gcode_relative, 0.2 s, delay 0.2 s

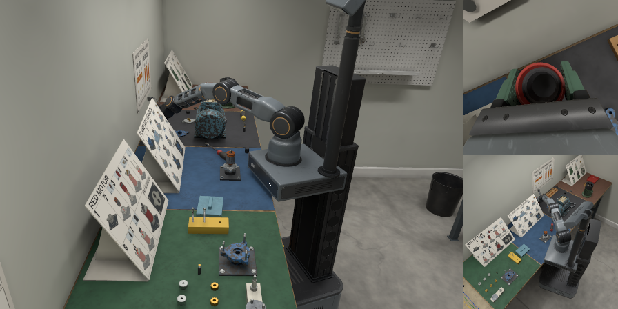R 532 -585 80, 60 -42 -68, -57 -82 0, 60. Base. Camera 812 1264 840, -33 -83 -45, -93 36 4

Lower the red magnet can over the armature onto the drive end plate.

G91 G1 X-6.2 Y7.7 Z43.1 A0.0 B0.0 C0.0 S49.8
